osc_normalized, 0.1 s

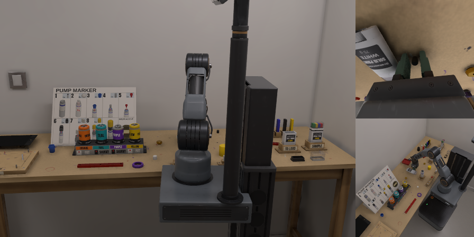R 16 -458 14, 0 0 -100, -99 -11 0, 24. Base. Camera 130 1247 647, -1 -96 -29, -100 1 1

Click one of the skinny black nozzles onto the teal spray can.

[0.000, 0.000, 0.000, 0.000, 0.000, 0.000, 0.99, 0.000, 0.000, 0.000]
